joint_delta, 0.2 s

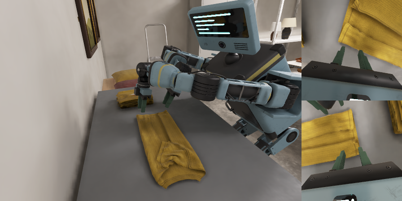R joints 148 23 -99 118 -101 82 96, 502 -49 74, 47 1 -88, 1 -100 -1, 40. L joints 138 -1 -91 55 91 -90 -112, 646 -21 83, 19 2 -98, -20 98 -2, 41. Torso joints 251. Base. Camera 730 789 483, -15 -90 -41, -98 19 -6

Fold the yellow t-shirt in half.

R493495496497492497503500 L500475481471506517455500 B500500500
